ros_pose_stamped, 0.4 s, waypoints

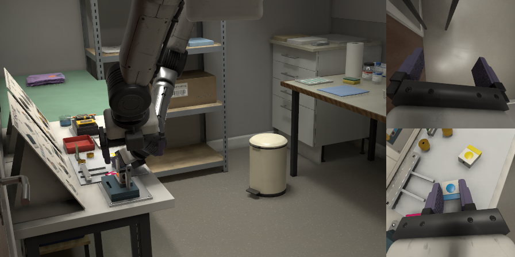R 350 -174 29, 69 -48 -54, -57 -82 0, 31. L 181 394 274, 12 -54 -83, -96 -29 5, 94. Base. Camera -18 1306 601, 8 -95 -30, -100 -7 -4
right_pose: {position: {x: 0.3505, y: -0.1738, z: 0.0291}, orientation: {x: 0.839, y: -0.260, z: 0.456, w: 0.142}}
right_gripper: {position: 0.0310}
left_pose: {position: {x: 0.1814, y: 0.3945, z: 0.2738}, orientation: {x: 0.774, y: -0.564, z: 0.216, w: 0.190}}
left_gripper: {position: 0.0940}
base: {forward: 0.0000, left: 0.0000, turn_left: 0.000}

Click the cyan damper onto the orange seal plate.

right_pose: {position: {x: 0.3479, y: -0.1675, z: 0.0486}, orientation: {x: 0.849, y: -0.269, z: 0.438, w: 0.125}}
right_gripper: {position: 0.0005}
left_pose: {position: {x: 0.1815, y: 0.3944, z: 0.2739}, orientation: {x: 0.774, y: -0.564, z: 0.216, w: 0.190}}
base: {forward: 0.0000, left: -0.0001, turn_left: 0.000}
